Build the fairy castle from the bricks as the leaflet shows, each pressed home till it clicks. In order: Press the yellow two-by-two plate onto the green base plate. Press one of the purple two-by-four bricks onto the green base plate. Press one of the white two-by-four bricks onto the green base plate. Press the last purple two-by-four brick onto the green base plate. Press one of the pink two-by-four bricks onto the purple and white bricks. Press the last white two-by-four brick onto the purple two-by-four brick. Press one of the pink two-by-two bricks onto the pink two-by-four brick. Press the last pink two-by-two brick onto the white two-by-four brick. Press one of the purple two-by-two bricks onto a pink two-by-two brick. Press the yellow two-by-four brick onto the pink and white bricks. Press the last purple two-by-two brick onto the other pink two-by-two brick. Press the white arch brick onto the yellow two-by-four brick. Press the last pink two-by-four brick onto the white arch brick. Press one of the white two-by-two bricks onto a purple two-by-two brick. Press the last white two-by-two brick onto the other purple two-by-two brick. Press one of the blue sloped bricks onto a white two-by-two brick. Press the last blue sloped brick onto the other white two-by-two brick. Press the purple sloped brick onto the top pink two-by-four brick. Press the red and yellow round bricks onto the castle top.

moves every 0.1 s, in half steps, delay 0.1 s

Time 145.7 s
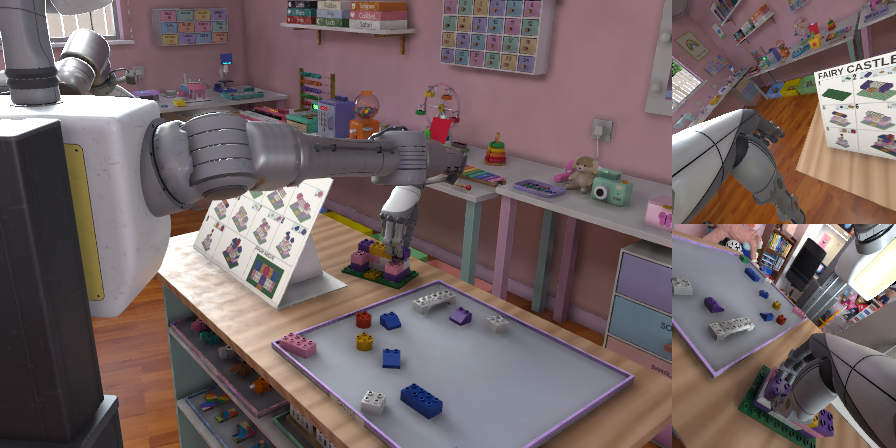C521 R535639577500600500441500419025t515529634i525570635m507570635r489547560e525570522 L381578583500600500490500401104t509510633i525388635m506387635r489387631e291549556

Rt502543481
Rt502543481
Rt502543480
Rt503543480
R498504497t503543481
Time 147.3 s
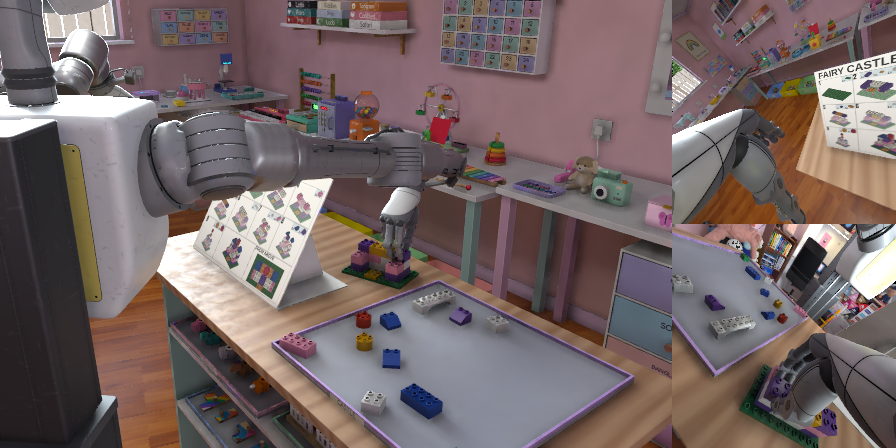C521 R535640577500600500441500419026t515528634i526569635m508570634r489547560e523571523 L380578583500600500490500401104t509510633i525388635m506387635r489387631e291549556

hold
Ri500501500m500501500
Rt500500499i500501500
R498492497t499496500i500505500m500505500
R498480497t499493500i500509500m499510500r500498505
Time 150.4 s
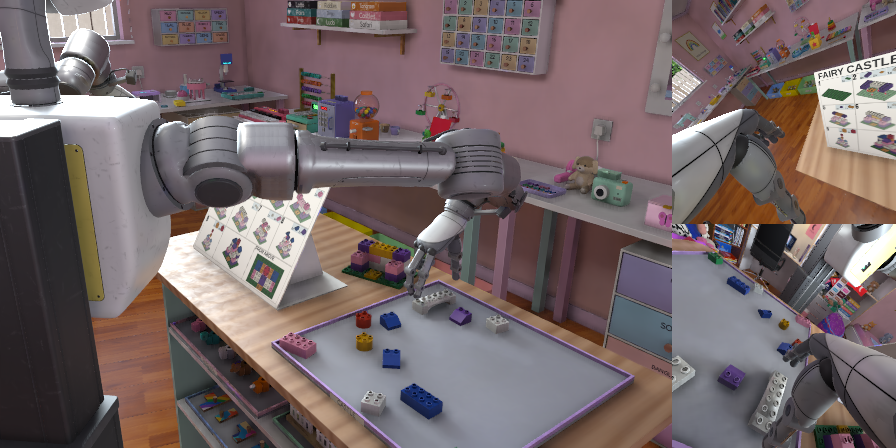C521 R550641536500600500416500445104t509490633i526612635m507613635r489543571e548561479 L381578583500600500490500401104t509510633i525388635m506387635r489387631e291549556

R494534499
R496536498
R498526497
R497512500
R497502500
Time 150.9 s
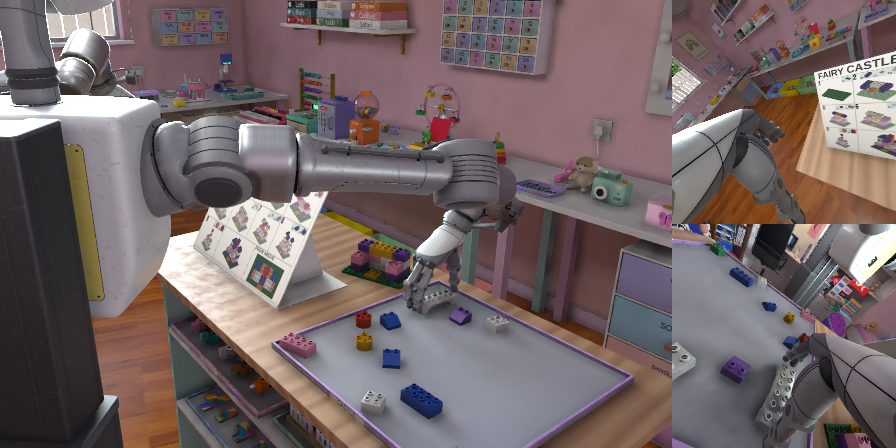C521 R549649537500600500417500445104t509490633i526612635m507613635r489543571e547566480 L381578583500600500490500401104t509510633i525388635m506387635r489387631e291549556

hold
hold
Rt501507501i500494501m500496500
Rt501508501i500492501m500495500
Rm500495500
Ri500498500m500495500
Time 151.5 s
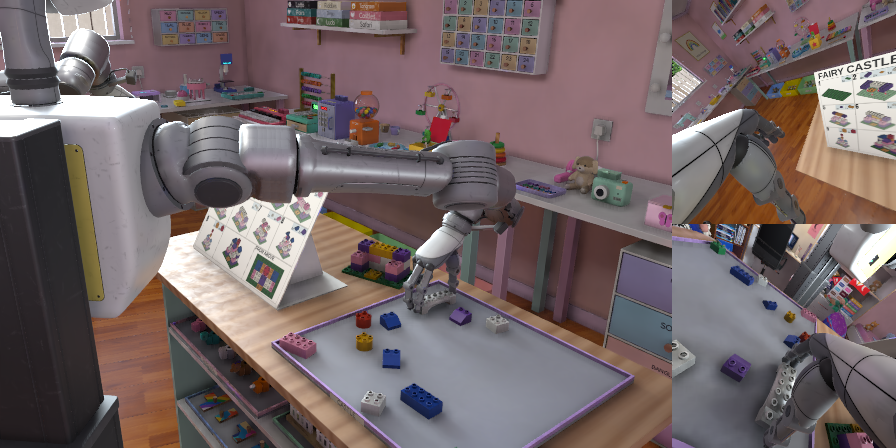C521 R549650537500600500417500445096t510495634i526607636m507609635r489543571e547566481 L381578583500600500490500401104t509510633i525388635m506387635r489387631e291549556

Rt500499500i500501500m500495500
Rm500495500
Rt500510501i500496500m500497500
Rt501530501i499486502m500489500r500501497
Rt503547497i499478501m499480499r500500497
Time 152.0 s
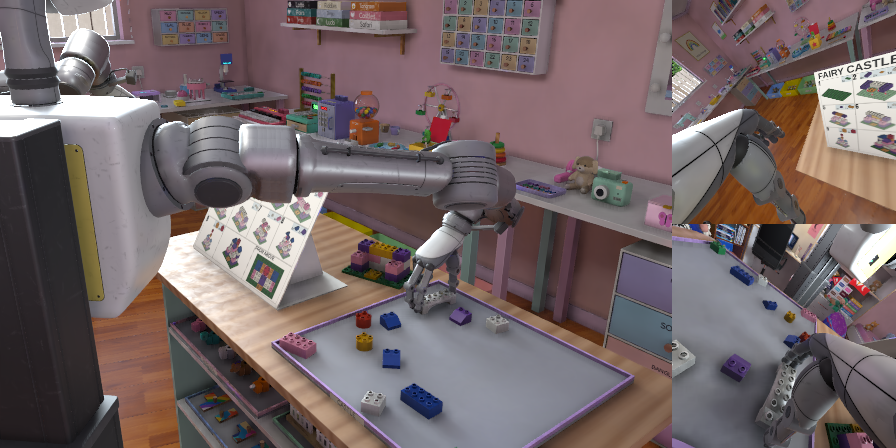C521 R549650537500600500417500445093t510495634i526605636m507604635r489543571e547566481 L381578583500600500490500401104t509510633i525388635m506387635r489387631e291549556

Rt503550495i498475501m499476498r500500497
Rt503549494i498474501m499474498r500500497
Rt503549494r500500497
Rt503549494r500500497
Rt503549494r500500497
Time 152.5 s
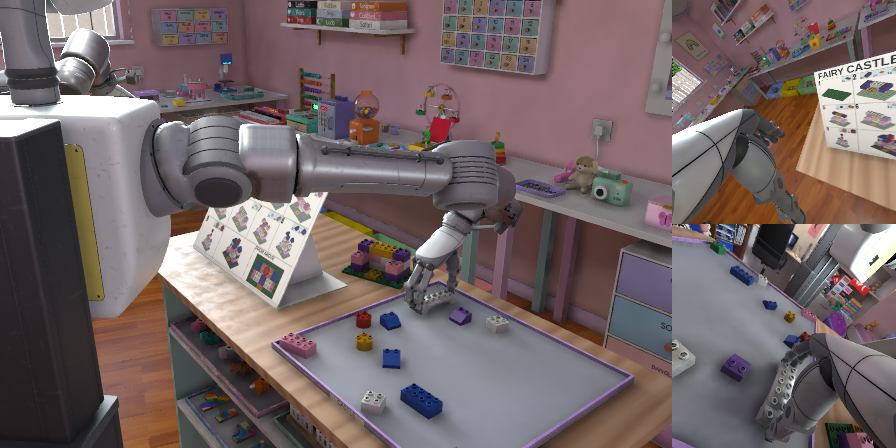C521 R549650537500600500417500445089t510499634i526604636m507605635r489544566e547566481 L381578583500600500490500401104t509510633i525388635m506387635r489387631e291549556

Rt503549494r500501497
Rt503549494r500501497
Rt503549494
R498496497t503549494r500501498
R498488497t502549494
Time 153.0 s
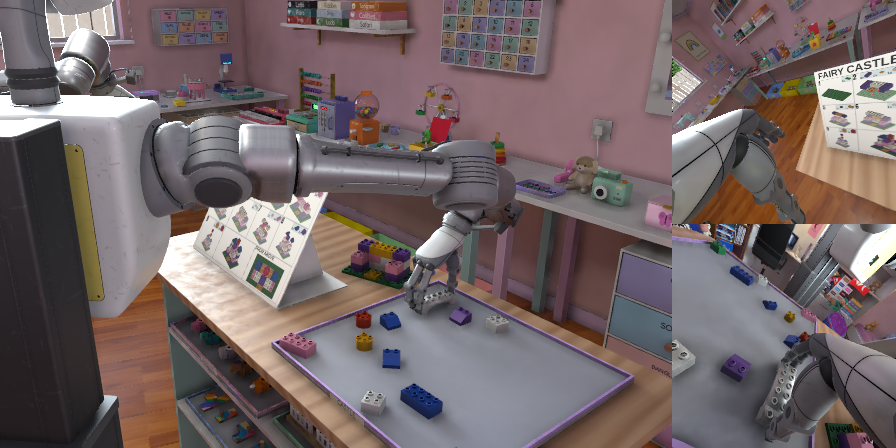C521 R549650537500600500417500445089t510499634i526604636m507605635r489545562e547566481 L381578583500600500490500401104t509510633i525388635m506387635r489387631e291549556

R499478498t502549494r500501499
R497466500t502549494r499501499
R496460498t502549494
R498464497t502549494
Rt502549494
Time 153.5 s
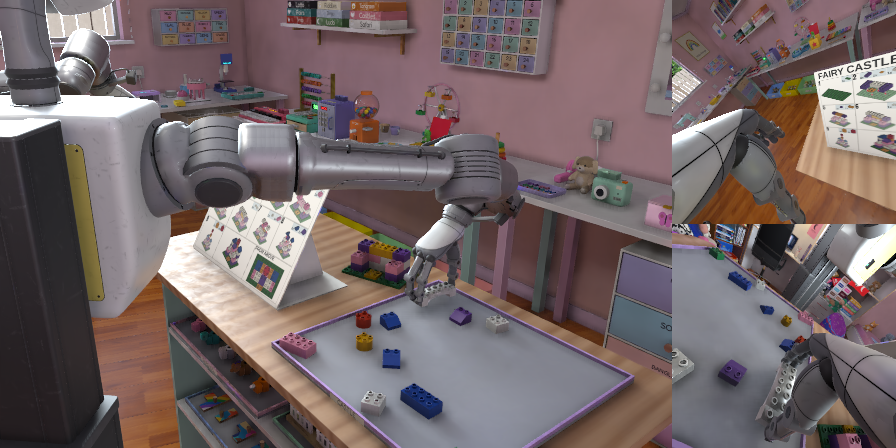C521 R549644537500600500417500445089t510499634i526604636m507605635r489546560e548563479 L381578583500600500490500401104t509510633i525388635m506387635r489387631e291549556

R499494498t502549494
Rt502549494
Rt502549494
R497492500500502500500t502549494
R494482502500506500500t502549494
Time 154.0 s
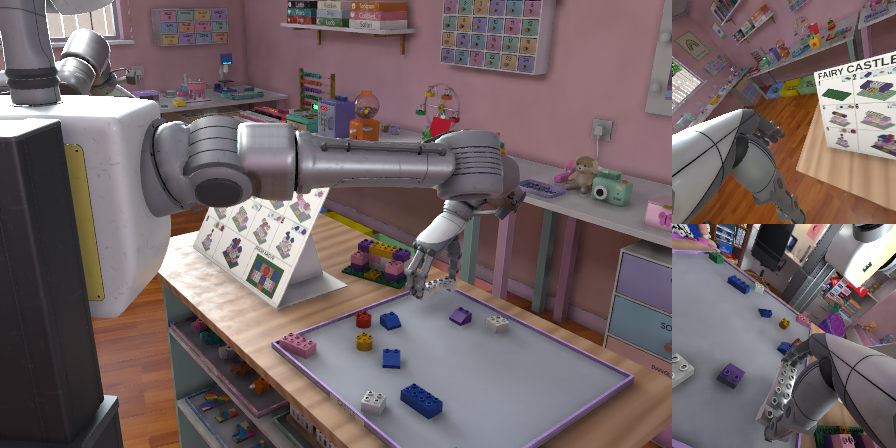C521 R549642537500600500417500445089t510499634i526604636m507605635r488546560e548562479 L381578583500600500490500401104t509510633i525388635m506387635r489387631e291549556

R487468512500512500500t502549494
R480458523500520500500t502549494
R473454533500530500500t502549494
R467454540500536500500t502549494
R467460540500536500500t501549494
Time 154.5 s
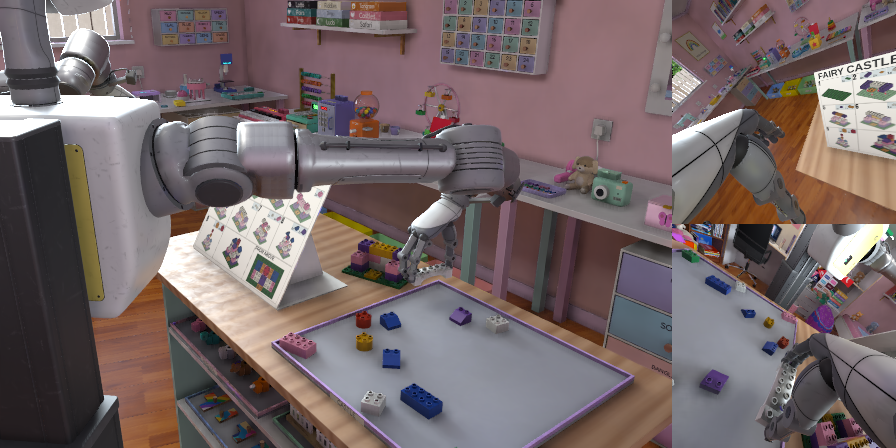C521 R546634542500600500410500457089t510499634i526604636m507605635r488546560e548559479 L381578583500600500490500401104t509510633i525388635m506387635r489387631e291549556

R467468540501536502500t501549494
R467478540501536502500t501549494
R466488541503538500500t501549494
R466494541502538499500t501549494
R469498541500536500500t501549494
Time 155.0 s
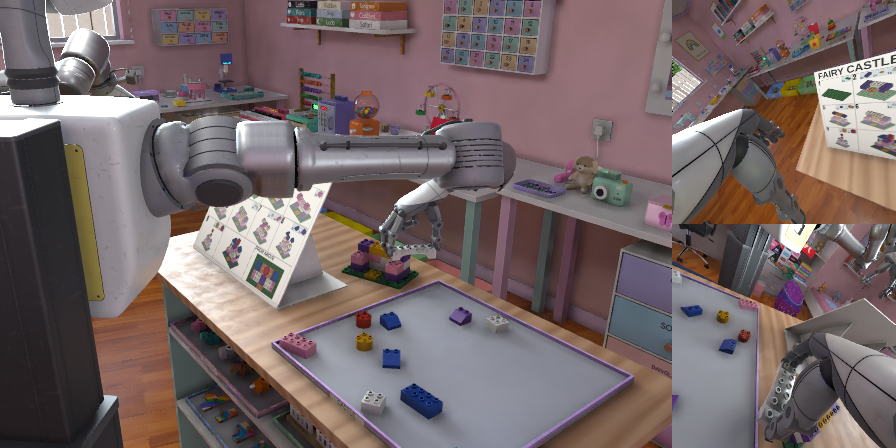C521 R538627553500600499401500490089t510499634i526604636m507604635r488546560e548558479 L381578583500600500490500401104t509510633i525388635m506387635r489387631e291549556

R467500543501536502500t501549494
R466502541503538500500t501549494
R467504540502538499500t501549494
R467506540502536499500t501549494
R467510540503536500500t501549494e498504514
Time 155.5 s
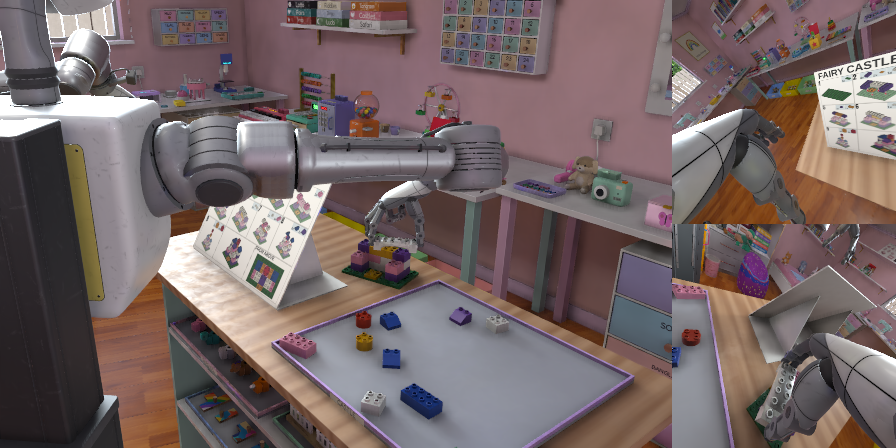C521 R530628564500600499403500524089t510499634i526604636m507604635r488546560e548559480 L381578583500600500490500401104t509510633i525388635m506387635r489387631e291549556

R467514540503536500500t501549494
R471514535502532499500t501549494
R476514528502526499500t501549494
R483512520502520499500t501549494
R488506511503512500500t500549494
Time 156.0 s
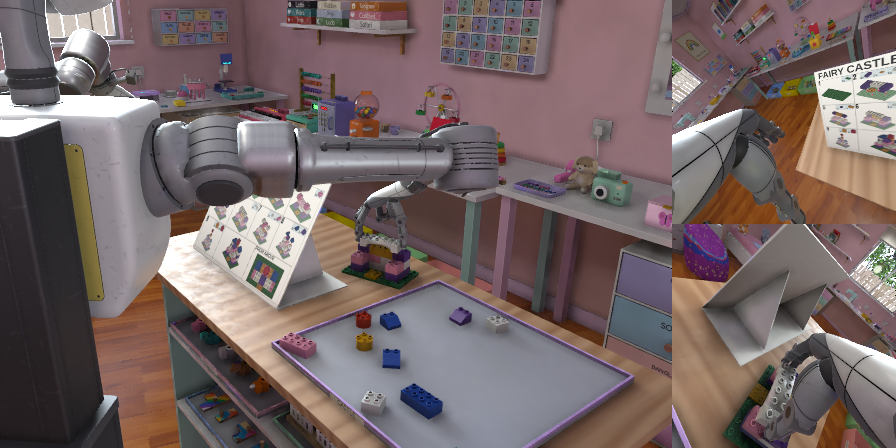C521 R522632574500600499414500551089t510499634i526604636m507604635r488546560e547560482 L381578583500600500490500401104t509510633i525388635m506387635r489387631e291549556

R494502505503506500500t500549494
R496500501t500549494
Rt500549494
Rt500549494
Rt500549494
Rt500549494
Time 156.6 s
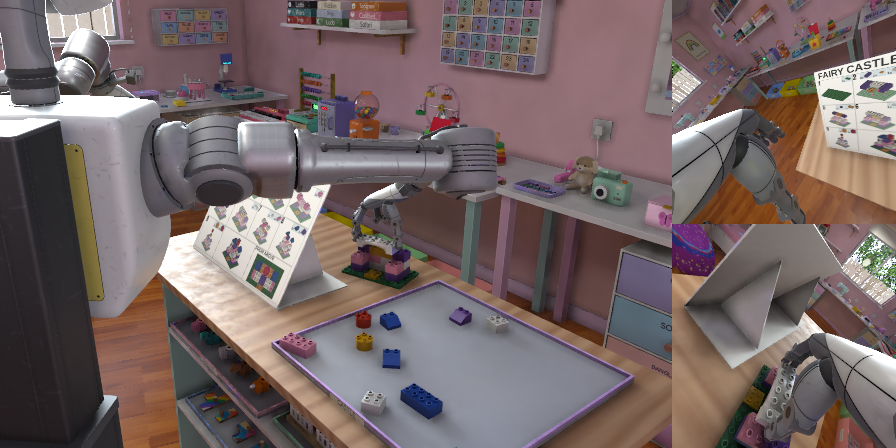C521 R521633577500600500417499556089t510499634i526604636m507604635r488546560e547561483 L381578583500600500490500401104t509510633i525388635m506387635r489387631e291549556

Rt500549494
Rt500549494
Rt500549494
R496504495t500549494
R495510494t500549494i499474501
R495516496t500549494
R497518500t500549494
R500516500t500549494
R500512500t500549494
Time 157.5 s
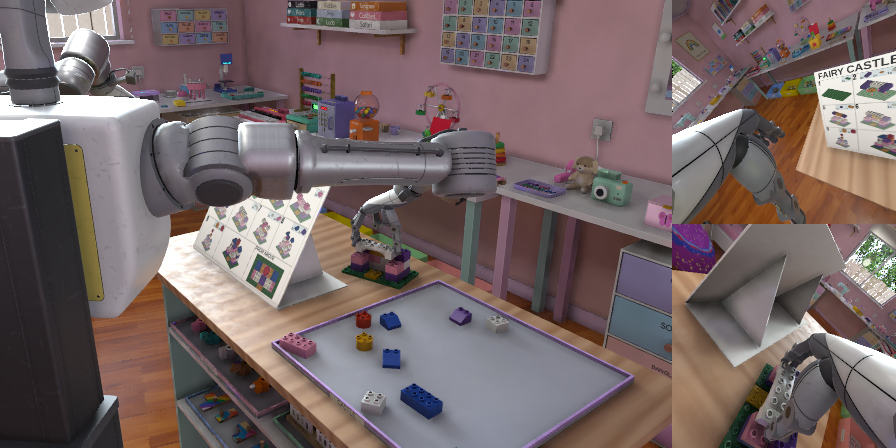C521 R520637576500600500417500556089t510499634i526604636m507604635r488546560e547562483 L381578583500600500490500401104t509510633i525388635m506387635r489387631e291549556

R498510501t500549494
R497508500499502498500t500549494
Rt500548494m500475498
R498500497500500500500t500549494
Rt500549494
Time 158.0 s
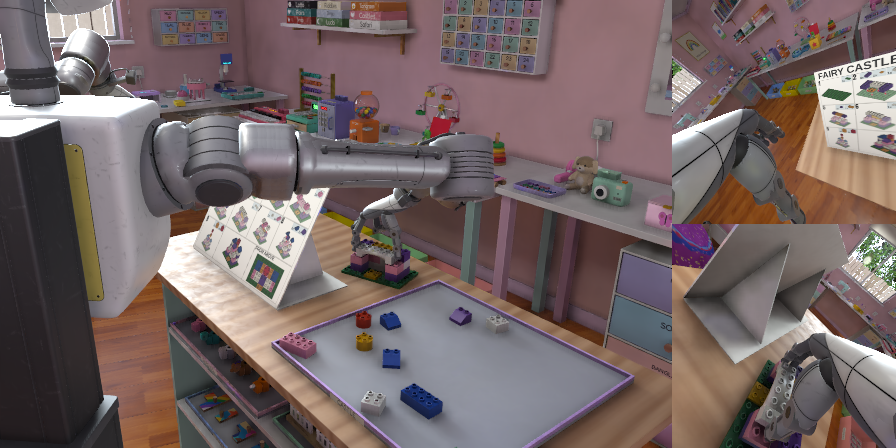C521 R521639577500600500418500557089t510499634i527604636m508604635r488546560e546564484 L381578583500600500490500401104t509510633i525388635m506387635r489387631e291549556

Rt500549494
Rt500549494
R499508498t500548494
R499518498t500548494
R499524496t500549494m498475498
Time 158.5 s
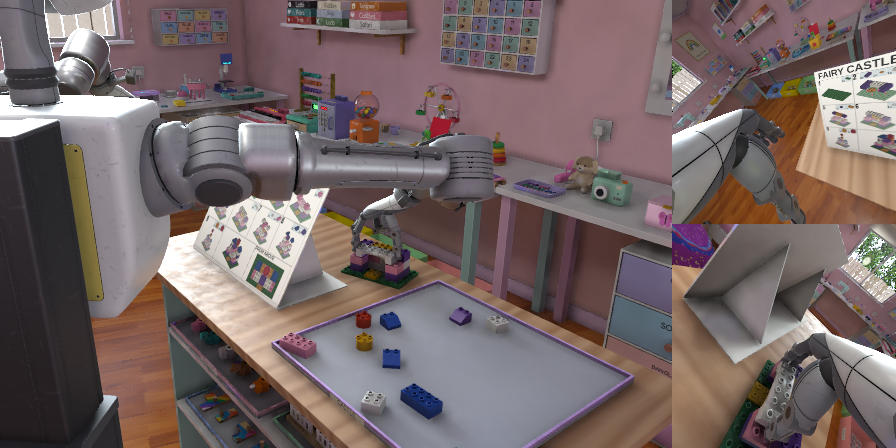C521 R521640577500600500418500557089t510499634i527604636m508604635r488546560e546564484 L381578583500600500490500401104t509510633i525388635m506387635r489387631e291549556

R499526496t500549494
R499526496t503550494i497475501
Rt503550494
Rt503550494
Rt503550494
R500522497t502538498i498481501m499481499
R500512497t500513501i499494501m500494500
R500500497t500499500i500501500m500500501
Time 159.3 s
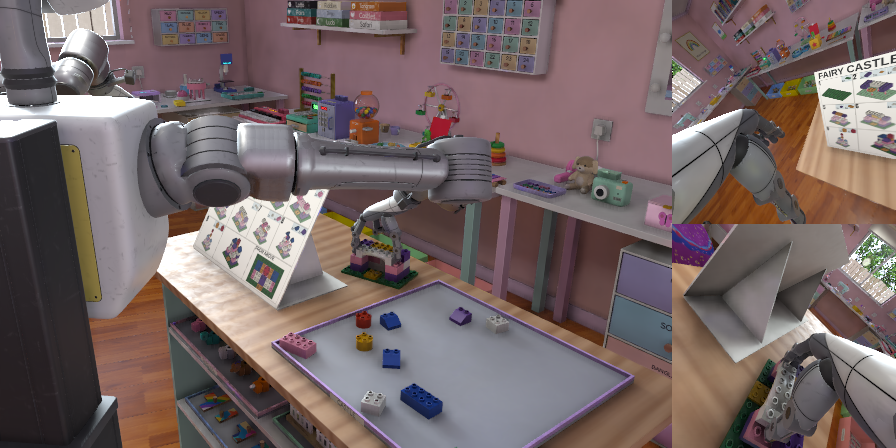C521 R520640577500600501417499556089t510499634i526604636m508604635r488546560e546565484 L380578583500600500490500401104t509510633i525388635m506387635r489387631e291549556

R500498497m500501500
Ri500501500
Rt500500501m500501500
R496496495t500498500i500502500m500502500
R498490497t499495500i500505500m499506500r500499503
